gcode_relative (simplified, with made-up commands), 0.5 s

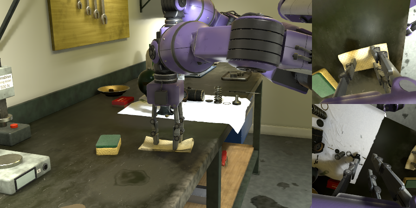R 430 -400 161, 0 0 -100, 50 87 0, 35. L 550 -129 27, 0 0 -100, -85 52 0, 50. Camera 842 808 383, -26 -93 -25, -96 28 -3

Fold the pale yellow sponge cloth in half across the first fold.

T2 G91 G1 X0.1 Y-0.2 Z-3.6 A0.0 B0.0 C0.0 S39.9
